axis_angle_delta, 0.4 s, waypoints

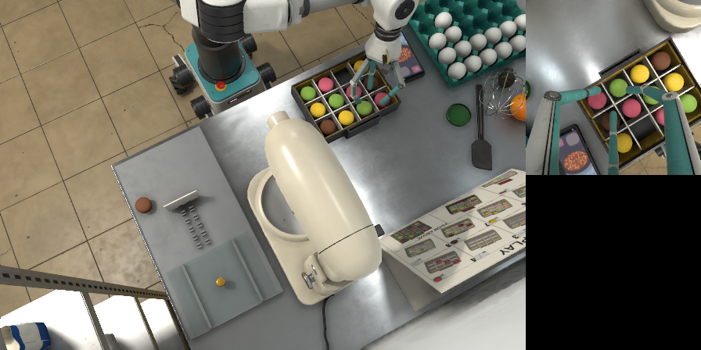R 606 209 59, 26 -17 -95, -87 -47 -16, 57, tips 0 -34 199, 30 17 199, -31 18 199. Base. Camera 966 -275 1189, -26 11 -96, 48 87 -3

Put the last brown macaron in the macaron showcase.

position: -0.1 -0.1 2.3; gripper: 5.7; thumb: 0.0 0.0 0.0; index: -0.1 0.0 0.0; middle: 0.1 0.0 0.0
base: 0.0 0.0 0.0
